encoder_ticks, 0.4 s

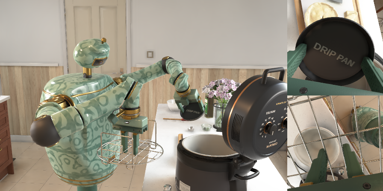R joints 101 57 -76 116 155 -137 22, 381 -267 357, 0 0 -100, -100 -1 0, 28. L joints 123 48 -111 117 139 -140 26, 422 317 356, 17 55 -82, 98 -5 17, 96. Torso joints 470. Base. Camera 863 -1180 792, -42 88 -23, 90 43 0
3194,2702,1185,3369,3812,494,2298,28,3448,2589,788,3380,3631,456,2341,96,470,0,0,2048

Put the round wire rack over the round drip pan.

3197,2700,1183,3370,3814,493,2302,0,3449,2592,789,3382,3631,456,2340,100,470,0,0,2048
